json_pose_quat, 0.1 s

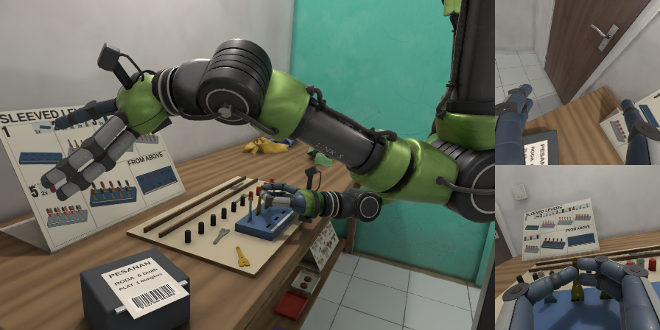R 435 36 83, 100 8 3, 8 -99 -9, 0, tips 0 -9 129, 12 8 130, -12 8 131. L 509 474 260, 65 57 -50, 75 -58 32, 126, tips 0 75 145, 12 -74 147, -12 -74 147. Base. Camera 109 739 364, 44 -86 -27, -88 -47 4
{"right": {"position": [0.435, 0.036, 0.083], "rotation": [0.060, -0.697, 0.005, -0.715], "gripper": 0.000, "thumb": [0.000, -0.009, 0.129], "index": [0.012, 0.008, 0.130], "middle": [-0.012, 0.008, 0.131]}, "left": {"position": [0.509, 0.474, 0.260], "rotation": [0.082, -0.740, -0.451, -0.492], "gripper": 0.126, "thumb": [0.000, 0.075, 0.145], "index": [0.012, -0.074, 0.147], "middle": [-0.012, -0.074, 0.147]}, "base": [0.000, 0.000, 0.000]}

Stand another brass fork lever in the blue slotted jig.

{"right": {"position": [0.435, 0.042, 0.078], "rotation": [0.028, -0.700, -0.027, -0.713], "thumb": [0.000, -0.003, 0.126], "index": [0.012, 0.005, 0.128], "middle": [-0.012, 0.003, 0.128]}}
